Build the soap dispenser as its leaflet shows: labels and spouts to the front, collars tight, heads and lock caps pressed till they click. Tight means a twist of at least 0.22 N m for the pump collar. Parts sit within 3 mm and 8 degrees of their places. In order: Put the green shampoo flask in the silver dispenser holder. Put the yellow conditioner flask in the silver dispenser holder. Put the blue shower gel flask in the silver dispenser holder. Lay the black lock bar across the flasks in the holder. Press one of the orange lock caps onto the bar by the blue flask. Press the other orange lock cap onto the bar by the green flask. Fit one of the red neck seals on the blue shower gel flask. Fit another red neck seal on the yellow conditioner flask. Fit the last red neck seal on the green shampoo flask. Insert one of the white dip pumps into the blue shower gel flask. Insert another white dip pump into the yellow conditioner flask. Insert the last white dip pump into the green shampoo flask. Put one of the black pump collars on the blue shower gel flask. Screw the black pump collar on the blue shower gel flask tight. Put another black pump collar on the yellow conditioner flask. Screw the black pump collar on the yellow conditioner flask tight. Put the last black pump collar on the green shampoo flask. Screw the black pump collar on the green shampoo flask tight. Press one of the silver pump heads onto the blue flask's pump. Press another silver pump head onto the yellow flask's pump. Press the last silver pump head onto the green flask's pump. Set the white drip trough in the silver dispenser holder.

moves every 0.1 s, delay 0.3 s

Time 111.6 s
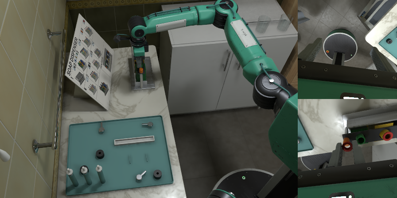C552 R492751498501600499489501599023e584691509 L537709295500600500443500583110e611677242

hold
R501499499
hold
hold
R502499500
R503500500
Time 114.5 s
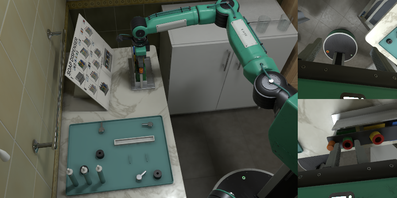C552 R492755502501600500489500599032e585690510 L537709295500600500443500583110e611677242

R486489449
R486491447
R487492446499500500503
R487493447
R486494447500500500496
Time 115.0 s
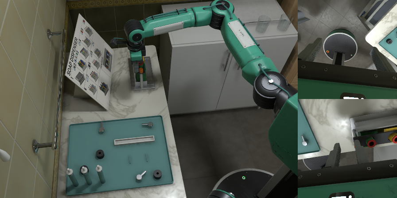C552 R486748480500600500489500599032e574692506 L537709295500600500443500582110e611677242

R486495447
R487495446
R487495447
R487496447
R486497446500500501500
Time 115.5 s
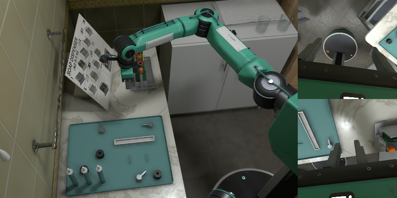C552 R478745452501600500489500599031e556699498 L537709295500600500444500583110e611677242

R486497447
R486497447e464511465
R486498447e466509463
R486498446e467508460
R487499447e469509458
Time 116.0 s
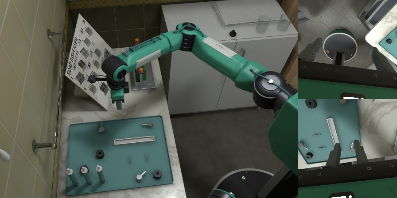C552 R470744425500600500489500599031e538706483 L537709295500600500444500583110e611677242

R486499446e471508456
R487501447e473507454
R486501446e476506453
R487502448e479503453
R487504450
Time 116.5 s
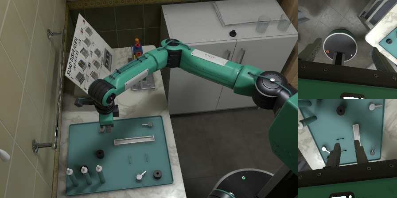C552 R462744397501600500489500599031e522710461 L537709295500600500443500583110e611677242

R489506455
R492509467
R496509480
R499505492
hold
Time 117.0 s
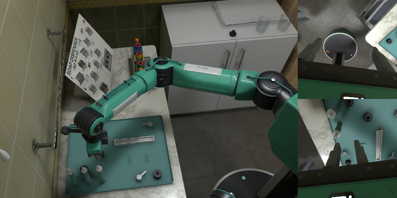C552 R455747372501600500489500599031e514711440 L537709295500600500444500583110e611677242

hold
hold
R504507499500500501500
R505515498
R505522498
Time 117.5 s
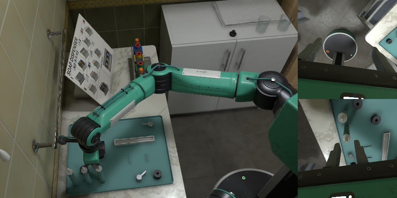C552 R453749368500600500489500599031e513712438 L537709295500600500444500583110e611677242

R503522499499501500500
R502519500
R501512500
R502506500
hold
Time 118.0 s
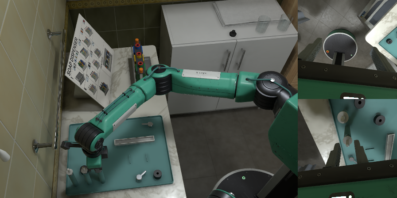C552 R455759368500600500490500600031e514717439 L537709295500600500443500582110e611677242

hold
R501498500500500500469
hold
hold
hold
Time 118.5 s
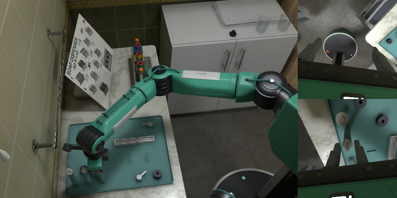C552 R455762368500600500490500600030e514717439 L537709295500600500444500583110e611677242

hold
hold
R502486499
R502471499e497486496
R501455500
R502449501
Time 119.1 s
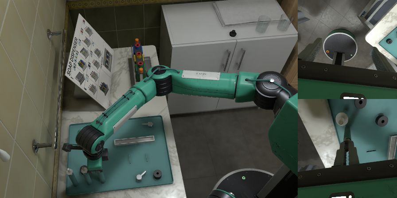C552 R454760368500600500490500600007e514717439 L537709295500600500443500583110e611677242

R502448500
R502454501
R503465511
R506477524
R509485540
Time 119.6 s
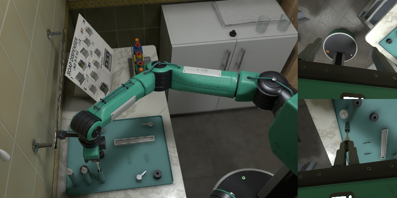C552 R455736368500600499490501599007e513707437 L537709295500600500443500583110e611677242

R512490550
R513492554
R513492554e518497541
R513492554e520495540
R513492554e521496537
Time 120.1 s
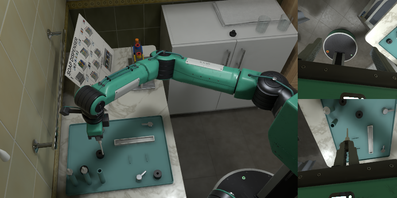C552 R459729389500600499490501599007e518705454 L537709295500600500444500583110e611677242

R513492555e522497535
R512492555501500500500e524497534
R512493555e525496532
R513493554
R513493555
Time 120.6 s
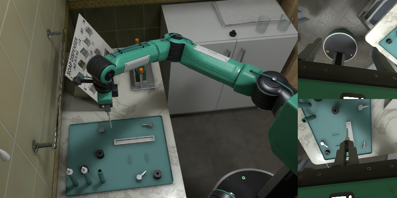C552 R465725417500600499490501599007e531703475 L537709295500600500443500583110e611677242

R513493554
R512493555
R512493555
R512493555
R513494555
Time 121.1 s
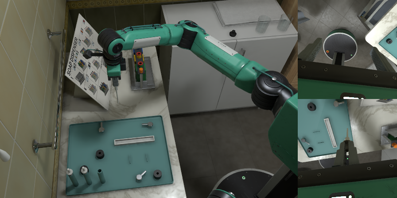C552 R471722446499600499490501599007e546701491 L537709295500600500444500583110e611677242

R513494554501500499500
R513494555
R512495555
R512495555e518500510
R512495555e516501508
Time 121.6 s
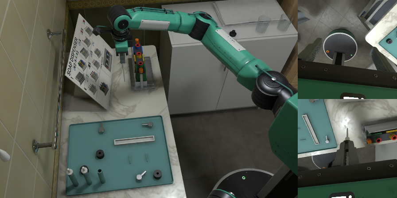C552 R477720475500600499489501599007e560698500 L537709295500600500443500583110e611677242

R513495555
R513496555e514492506
R513497555e516484506
R513498555e513478504
R513499554500500500500e509476502
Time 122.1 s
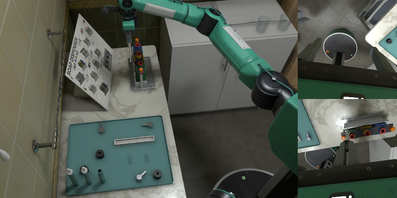C552 R483718503500600499490501599007e570697505 L537709295500600500443500583110e611677242

R512501551e503485500
R510503545501500500500
R507507531
R505509516
R503506505
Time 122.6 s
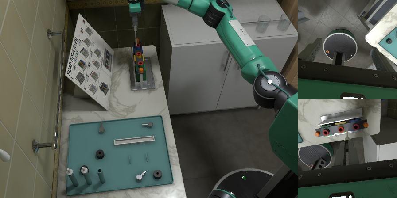C552 R488719531500600499490501599007e575688506 L537709295500600500443500583110e611677242

R502501501
hold
hold
hold
hold
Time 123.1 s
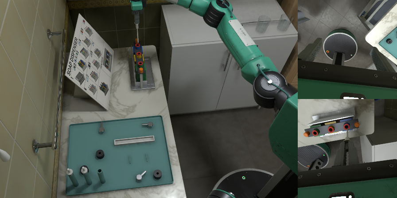C552 R489722535500600500490500599007e575688506 L537709295500600500443500583110e611677242

R502507499
R502515498500499501500
R502523498
R502527498500500501500
R502530499500500501500
R502531500
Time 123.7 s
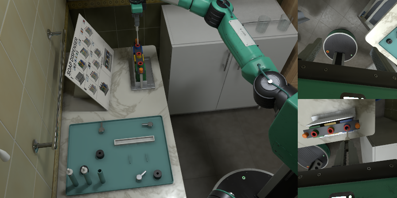C552 R489728535500600500489500599007e577689507 L537709295500600500444500583110e611677242

R502528499
R502524499
R502517499
R502512500
R502505500
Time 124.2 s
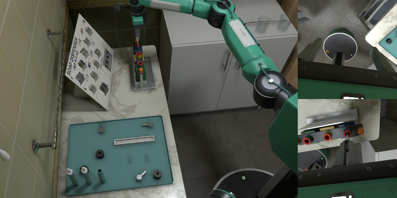C552 R489743534499600500489500599007e580690508 L537709295500600500444500583110e611677242

R501501500
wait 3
R501499500
R500500500
R500502500
R501503499
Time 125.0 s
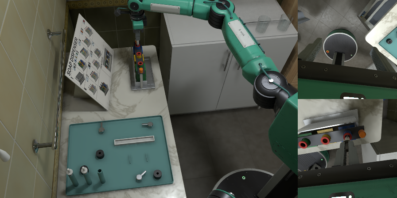C552 R489747535499600500489500599007e579691508 L537709295500600500443500583110e611677242

R502504499
R502504500
R502504500
R501505500
R501504499
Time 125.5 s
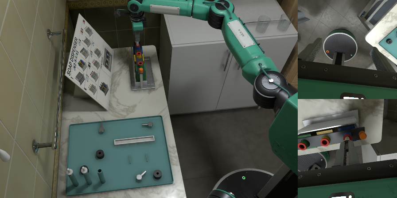C552 R489749535499600500489500599007e579691508 L537709295500600500444500583110e611677242

R501503499
R502503500
R502504500
R502504500
R501504499
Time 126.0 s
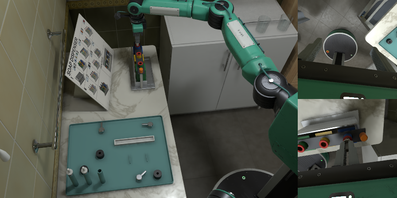C552 R489752535499600500489500599007e579691508 L537709295500600500444500583110e611677242

R501504499
R501504499
R502503500
R502503500
R502504500
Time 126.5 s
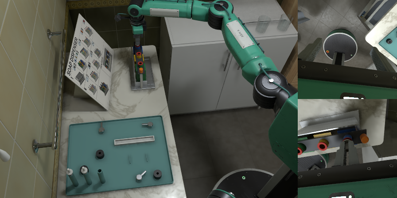C552 R489755535499600500489500599007e579692508 L537709295500600500444500583110e611677242

R501504499
hold
hold
hold
R501501500500500500515
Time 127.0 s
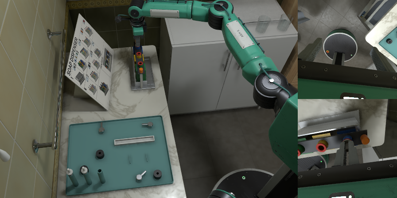C552 R489756535499600500489500599007e579692508 L538709295500600500444500583110e611677242

R501497500500500500512
R502486500
R501476497
R499474486
R495478472
R491484458500500501500
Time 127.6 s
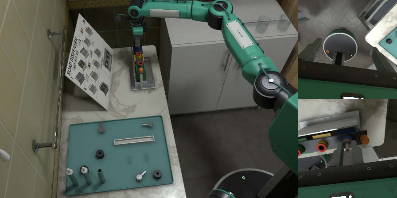C552 R489753535499600500489500599019e579691508 L537709295500600500444500583110e611677242

R489489449500500501504
R488492445499500501500
R488494446499500501500e487506496
R488495445499500502500e486508496
R488495445e482508494
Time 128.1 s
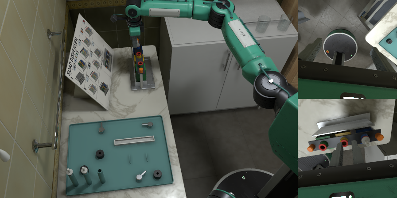C552 R484745516498600500489499599023e578690508 L537709295500600500443500583110e611677242

R488496445
R488497445500500501500
R487497445499500502500
R488497445499500502500
R488497445499500502500
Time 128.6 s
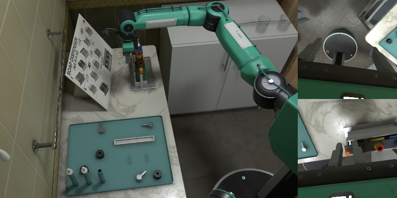C552 R477743488496600500489500599023e570694505 L537709295500600500443500583110e611677242

R488498445500500502504
R487498446
R487498445499500502500
R487498445
R488499445
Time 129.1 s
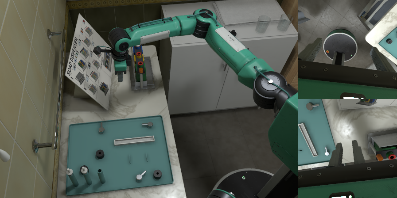C552 R469742459493600500489499599027e555699497 L537709295500600500444500583110e611677242

R488499446500500502500
R487500445500500502503e467511469
R487500446500500502500
R487499445499499502494
R487501446
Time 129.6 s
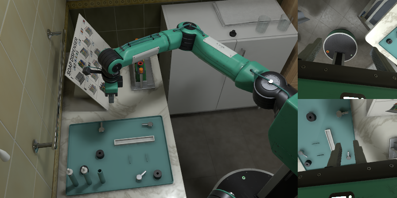C552 R462742431491600499489500599027e539706484 L537709295500600500444500583110e611677242

R487501446500500502500
R487501446
R487502445500500502500
R487503446e478503455
R486503446499500502500
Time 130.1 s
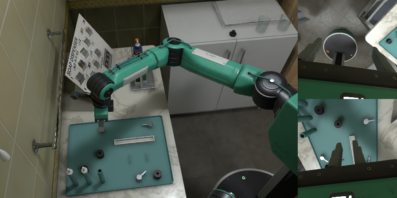C552 R454743402489599499489500599024e524710464 L537709295500600500444500583110e611677242

R486504449
R487506454
R489508464
R491508477500500502500
R496505489
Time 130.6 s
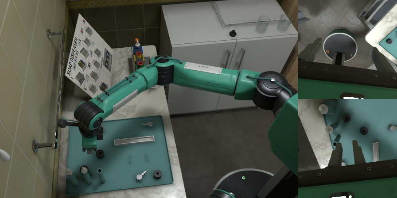C552 R446746375487599499489500599024e514712441 L537709295500600500444500583110e611677242

hold
hold
hold
R501507500
R500516500500499499500
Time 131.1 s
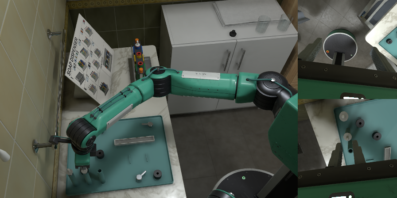C552 R442749366486599499489500599024e513713435 L537709295500600500444500583110e611677242

R499522500
R498522499
R499519499
R500512499
R501505500
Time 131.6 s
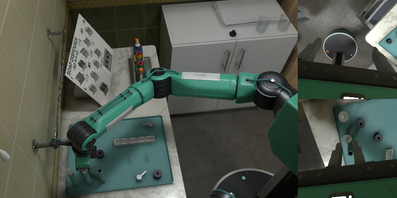C552 R442756366487599498488500599024e513716434 L537709295500600500443500582110e611677242

hold
hold
R501499500500500501477
hold
hold
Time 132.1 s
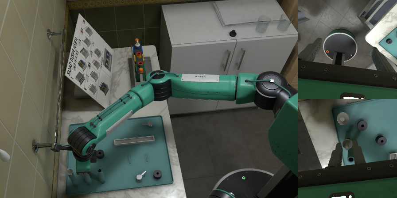C552 R441761366487599498489500599024e513718434 L537709295500600500444500583110e611677242

R502498500
hold
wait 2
R501485500e498492496
R501471500e497487495
R502456500e496480494
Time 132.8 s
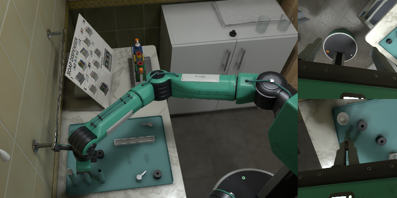C552 R441761366486599498488500599007e513718434 L537709295500600500443500583110e611677242

R503449499
R501445500
R502451502
R505460513
R510472526
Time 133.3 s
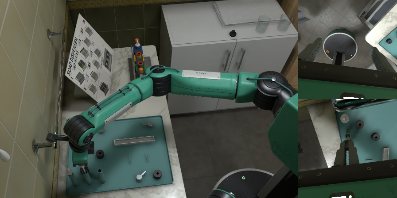C552 R441740366486599498488500599007e512709433 L538709295500600500444500583110e611677242

R515481541500501500500
R518486549
R518491552
R518492552
R519493553e520496544
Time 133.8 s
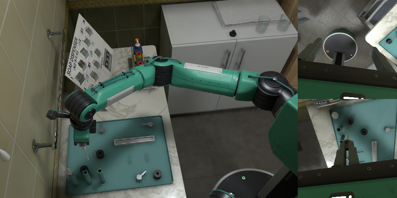C552 R446727382486599498489500599007e515705445 L537709295500600500444500583110e611677242

R519493553
R519494554
R519495553
R519495553
R518495553
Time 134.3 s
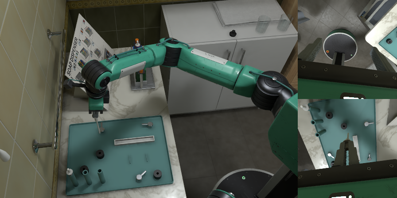C552 R455723409486599498489500599007e526704469 L537709295500600500443500582110e611677242

R518496552
R518495553
R519495553
R519496553
R518496553501500499500
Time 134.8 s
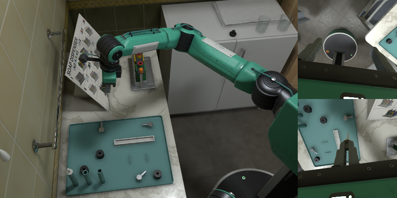C552 R464722437486599498489501599007e543702488 L537709295500600500443500583110e611677242

R518496553
R518497553
R519497553e532497518
R519497553e529500515
R519497553e528499513
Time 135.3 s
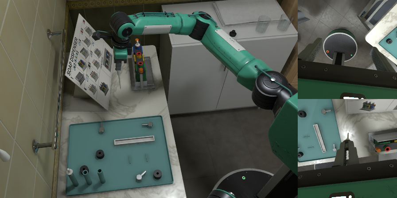C552 R473720465486599498489500599007e561698501 L537709295500600500443500583110e611677242

R518497553
R518497553
R518498553
R518499553
R517499550
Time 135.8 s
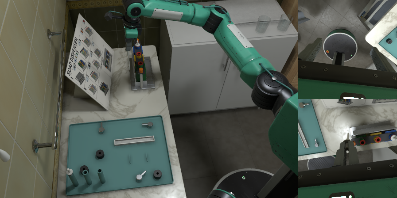C552 R482719493486599498489501599007e576696508 L537709295500600500444500583110e611677242

R516499544
R512502532
R508504519
R504502508
R502500502
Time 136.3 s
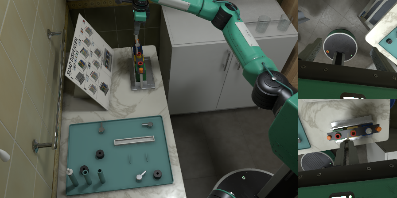C552 R490720517486599498489501599007e586695510 L538709295500600500444500583110e611677242

hold
hold
R503506499
R503515499
R503523499
R503527499e505506501
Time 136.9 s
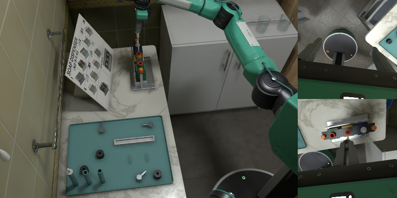C552 R490721519486599498489500599007e587695511 L537709295500600500443500583110e611677242

R503530499e505508502
R502531499
R501527499
R502525500
R502517499
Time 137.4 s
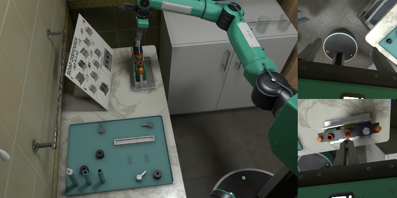C552 R491735518486599498489500599007e591697512 L537708295500600500444500583110e611676242

R502512500
R502505500
hold
hold
R501499500
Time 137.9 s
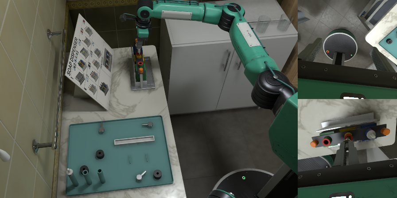C552 R491746519486599498489500599007e592698512 L537709295500600500443500583110e611676242

R500500501500501501500
R499501501
R500503500
R501504499
R502504500
R502503500
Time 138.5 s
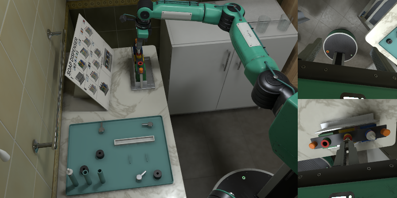C552 R490747519485599499490500600007e592698512 L537709295500600500443500583110e611676242

R502504500
R501504499
R501504500
R501504499
R502504500
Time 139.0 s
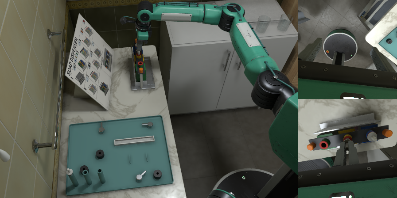C552 R491750519485599499490500600007e592698512 L537709295500600500444500583110e611676242

R502504500
R502504500
R501504499
R501503499
R501503499
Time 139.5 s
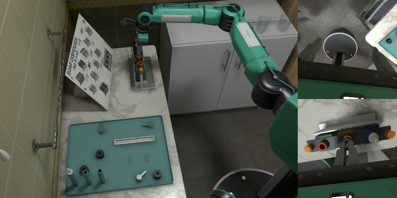C552 R491753519485599499490500600007e592698512 L537709295500600500444500583110e611676242

R502504500
R502505500
R502504500
R501503500
hold
